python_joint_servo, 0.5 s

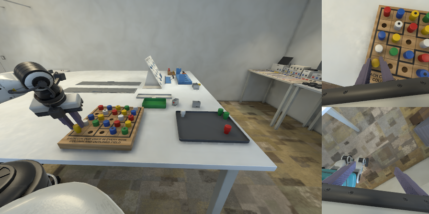R joints 2 139 25 95 -36 104 -158, 327 -339 275, 0 0 -100, 0 -100 0, 128. L joints 85 136 -67 127 -96 89 54, 177 618 67, 20 38 -91, 89 -46 0, 26. Torso joints 378. Base. Head 45 28. Camera 135 64 376, 63 62 -46, 70 -71 0
right.servo_j([0.043, 2.432, 0.429, 1.653, -0.633, 1.820, -2.752])
right.gripper.move(0.128)
left.servo_j([1.490, 2.380, -1.174, 2.223, -1.671, 1.547, 0.944])
left.gripper.move(0.026)
torso.move(0.378)
base.move(0.000, 0.000, 0.000)
head.move(0.779, 0.483)

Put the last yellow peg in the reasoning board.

left.servo_j([1.495, 2.394, -1.224, 2.238, -1.698, 1.509, 0.950])
left.gripper.move(0.017)
